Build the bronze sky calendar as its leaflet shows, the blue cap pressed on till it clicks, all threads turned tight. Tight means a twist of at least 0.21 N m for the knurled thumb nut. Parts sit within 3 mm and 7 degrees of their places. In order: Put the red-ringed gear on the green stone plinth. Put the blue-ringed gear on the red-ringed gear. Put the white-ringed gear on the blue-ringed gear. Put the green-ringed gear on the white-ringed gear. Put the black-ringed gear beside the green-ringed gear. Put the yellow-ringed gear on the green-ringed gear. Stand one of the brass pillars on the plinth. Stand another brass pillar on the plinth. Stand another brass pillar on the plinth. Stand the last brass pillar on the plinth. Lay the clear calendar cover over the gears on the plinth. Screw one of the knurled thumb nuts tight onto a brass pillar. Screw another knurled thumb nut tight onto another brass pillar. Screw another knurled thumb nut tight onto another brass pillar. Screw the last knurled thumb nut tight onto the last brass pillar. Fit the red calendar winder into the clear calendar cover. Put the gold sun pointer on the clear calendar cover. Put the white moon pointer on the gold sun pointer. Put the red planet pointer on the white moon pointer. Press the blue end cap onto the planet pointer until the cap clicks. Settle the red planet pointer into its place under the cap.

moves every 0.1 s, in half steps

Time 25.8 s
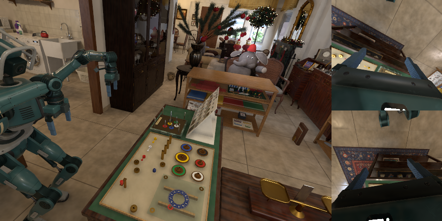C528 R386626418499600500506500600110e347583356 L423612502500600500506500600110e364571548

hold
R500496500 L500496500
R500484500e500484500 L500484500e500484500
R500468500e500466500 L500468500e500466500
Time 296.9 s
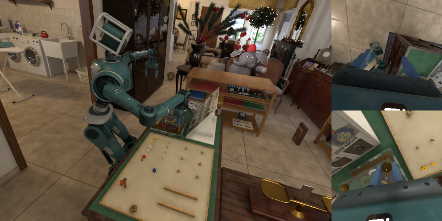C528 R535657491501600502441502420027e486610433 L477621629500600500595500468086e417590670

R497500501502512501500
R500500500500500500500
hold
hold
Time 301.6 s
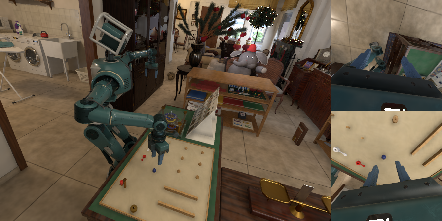C528 R499656403499600501558501419048e426590400 L477621629500600500595500468086e417590670

R473508432500464500500
R472508431500464500500e477498500
R470508430498464499500e478498501
R470508426498464499500
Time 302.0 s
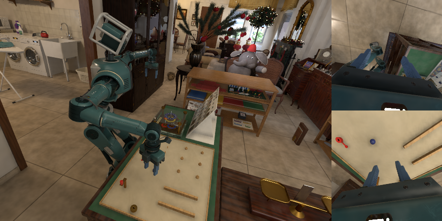C528 R493658387500600500578500438048e421588400 L477621629500600500595500468086e417590670

R468510422500464500500
R467510419500464500500
R463514414498464499500
R462516409498464499500
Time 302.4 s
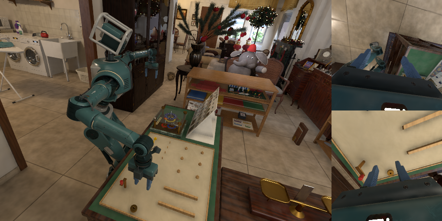C528 R485661369500600501592500461048e420587400 L477621629500600500595500468086e417590670

R465524415498468499500
R470534430500476500500
R480534453499484502500
R494528480497492501500
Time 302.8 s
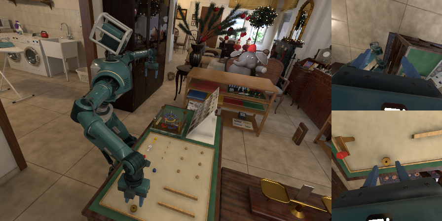C528 R480667355499600501597501477048e424590400 L477621629500600500595500468086e417590670

R500518496
R500510500
R500504500500500500500
hold
hold
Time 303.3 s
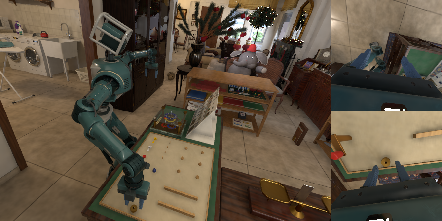C528 R480669355500600500597500477048e425590400 L477621629500600500595500468086e417590670

hold
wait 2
R499508502
R498516503
R498526503500498500500
